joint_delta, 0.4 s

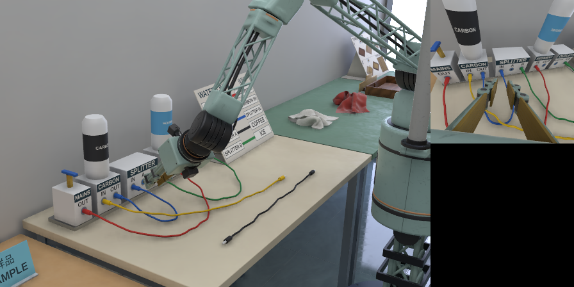R joints -68 57 92 111 -55 -37, 596 703 112, 73 -24 -64, -34 -94 -2, 29. Torso joints 165. Camera -370 1886 748, 51 -80 -32, -84 -55 2

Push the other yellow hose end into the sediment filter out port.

R502490533621428555500
